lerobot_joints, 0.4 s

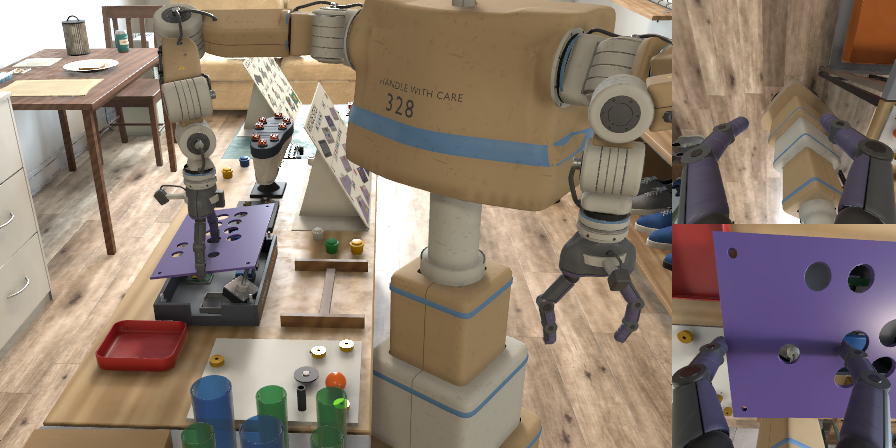R joints 97 52 -118 114 -67 -5 -69, 326 -345 124, -1 0 -100, -79 -62 0, 116, tips 0 -67 147, 0 65 147. L joints 119 64 -122 138 -78 4 -67, 262 362 213, 0 0 -100, 67 -75 0, 78, tips 0 48 146, 0 -47 147. Torso joints 587. Base. Camera 1067 628 749, -68 -60 -43, -65 76 -2
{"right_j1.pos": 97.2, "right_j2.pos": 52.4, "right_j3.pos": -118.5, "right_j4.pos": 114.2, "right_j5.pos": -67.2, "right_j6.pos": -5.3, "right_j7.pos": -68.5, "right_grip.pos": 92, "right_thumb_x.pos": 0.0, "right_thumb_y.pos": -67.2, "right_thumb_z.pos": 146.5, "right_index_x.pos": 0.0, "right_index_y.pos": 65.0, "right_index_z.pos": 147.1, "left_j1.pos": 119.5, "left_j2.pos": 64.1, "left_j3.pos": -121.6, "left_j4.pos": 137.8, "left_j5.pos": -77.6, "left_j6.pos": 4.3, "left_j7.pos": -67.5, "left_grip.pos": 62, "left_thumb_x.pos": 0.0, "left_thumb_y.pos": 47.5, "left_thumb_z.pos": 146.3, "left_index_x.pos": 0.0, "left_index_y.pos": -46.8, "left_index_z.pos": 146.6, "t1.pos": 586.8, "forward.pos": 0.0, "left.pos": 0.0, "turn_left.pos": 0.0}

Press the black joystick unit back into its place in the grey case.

{"right_j1.pos": 97.2, "right_j2.pos": 51.7, "right_j3.pos": -118.4, "right_j4.pos": 114.0, "right_j5.pos": -67.6, "right_j6.pos": -4.9, "right_j7.pos": -68.0, "right_grip.pos": 80, "right_thumb_x.pos": 0.0, "right_thumb_y.pos": -29.2, "right_thumb_z.pos": 148.5, "right_index_x.pos": 0.0, "right_index_y.pos": 6.0, "right_index_z.pos": 142.1, "left_j1.pos": 119.4, "left_j2.pos": 64.1, "left_j3.pos": -121.6, "left_j4.pos": 137.8, "left_j5.pos": -77.6, "left_j6.pos": 4.2, "left_j7.pos": -67.5, "left_grip.pos": 62, "left_thumb_x.pos": 0.0, "left_thumb_y.pos": 47.6, "left_thumb_z.pos": 146.0, "left_index_x.pos": 0.0, "left_index_y.pos": -47.6, "left_index_z.pos": 146.6, "t1.pos": 586.9, "forward.pos": 0.0, "left.pos": 0.0, "turn_left.pos": 0.0}
